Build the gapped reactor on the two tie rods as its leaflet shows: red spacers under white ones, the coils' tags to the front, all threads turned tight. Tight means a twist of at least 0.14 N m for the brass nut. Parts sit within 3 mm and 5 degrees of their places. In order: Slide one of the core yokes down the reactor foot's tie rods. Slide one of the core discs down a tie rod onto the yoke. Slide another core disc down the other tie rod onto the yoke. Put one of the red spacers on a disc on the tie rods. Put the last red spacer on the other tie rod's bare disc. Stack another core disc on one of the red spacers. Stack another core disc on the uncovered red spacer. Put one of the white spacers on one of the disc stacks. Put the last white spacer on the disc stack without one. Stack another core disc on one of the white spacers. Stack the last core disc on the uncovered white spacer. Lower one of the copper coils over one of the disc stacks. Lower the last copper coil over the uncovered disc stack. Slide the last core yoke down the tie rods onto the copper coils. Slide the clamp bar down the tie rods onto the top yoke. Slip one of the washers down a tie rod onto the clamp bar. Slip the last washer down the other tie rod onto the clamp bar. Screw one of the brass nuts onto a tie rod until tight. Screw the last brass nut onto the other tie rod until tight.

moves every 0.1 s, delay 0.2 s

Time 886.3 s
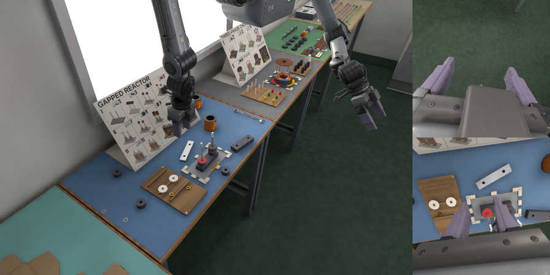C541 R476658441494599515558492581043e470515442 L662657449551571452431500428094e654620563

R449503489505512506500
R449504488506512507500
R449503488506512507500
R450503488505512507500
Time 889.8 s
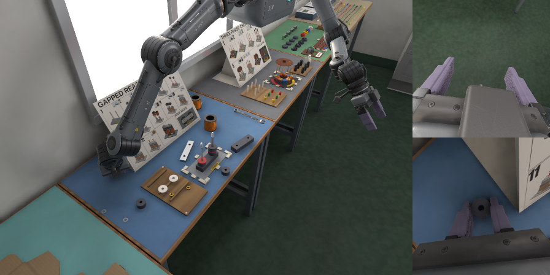C541 R414696427481588543591500542033e469582438 L662657449551571452431501428094e654620563

R501457499500501500500
R507453500500502499500
R516454502500503499500
R528460503500505499500
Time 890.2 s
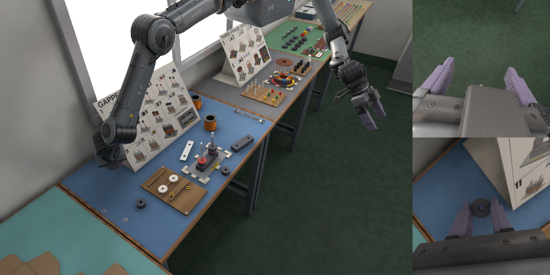C541 R414683427480588542591501541033e465564436 L662657449551571452431500428094e654620563

R538469504500507499500
R547479505500509500500e501468505
R553487505500510500500e499477506
R555491505500511499500e500482505
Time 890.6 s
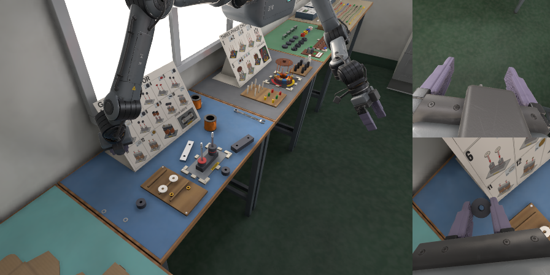C541 R425665428484589543594500535033e467540434 L662657449551571452431501428094e654620563

R555493505500511499500
R555493506501510499500
R555493505501510499500
R555493504500510499500
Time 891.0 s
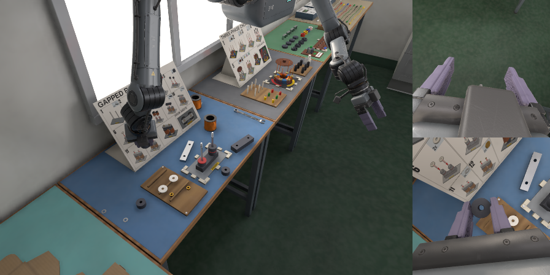C541 R449661430491589544598500520033e467531436 L662657449551571452431501428094e654620563

R555493504500510500500
R554492505501510500500
R553493505502510499500
R545498504501509499500
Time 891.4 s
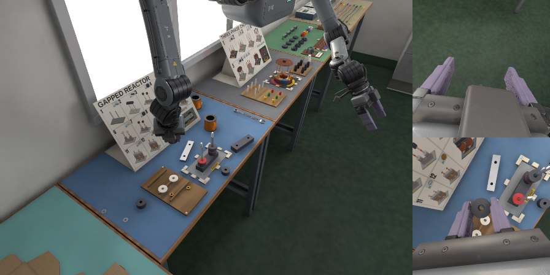C541 R474657432498589545600500505033e466529438 L662657449551571452431501428094e654620563

R536503504501507500500
R521510503501504500500
R509515500
R502511500
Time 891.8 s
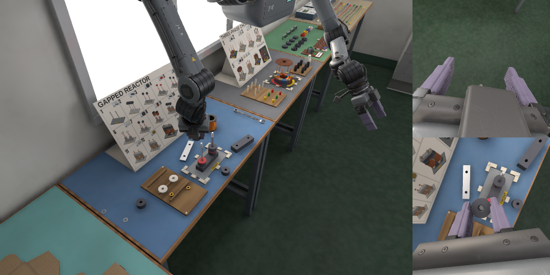C541 R492656433504589546600500493033e466533437 L662657449551571452431501428094e654620563

hold
hold
hold
R500503499
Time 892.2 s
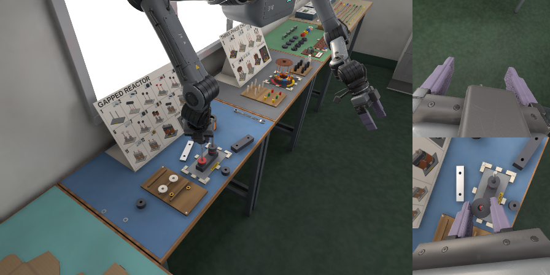C541 R496661434505588547600500490033e466537436 L662657449551571452431501428094e654620563

R500507498
R500508499
R500509500
R499516500
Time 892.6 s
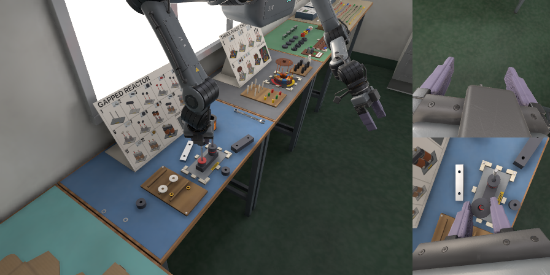C541 R496663433505588547600500490033e466539435 L662657449551571452431501428094e654620563

R500524500
R500528500
R500529500
R500527500
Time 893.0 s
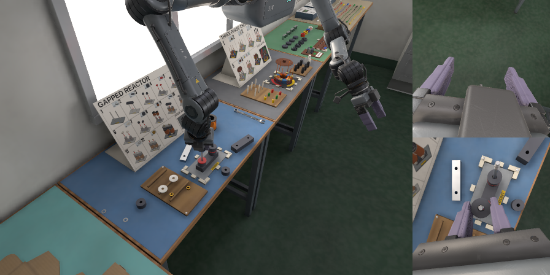C541 R496669433505588547600500490033e466545434 L662657449551571452431501428094e654620563

R500525500
R500518500
R500510500500501500510
R500504499
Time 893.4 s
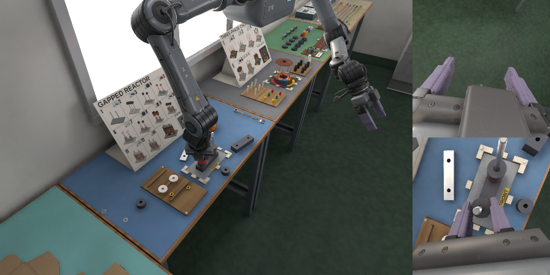C541 R496683433505588547600500490033e468557432 L662657449551571452431501428094e654620563

R500502500500500500500
hold
R500500500
hold
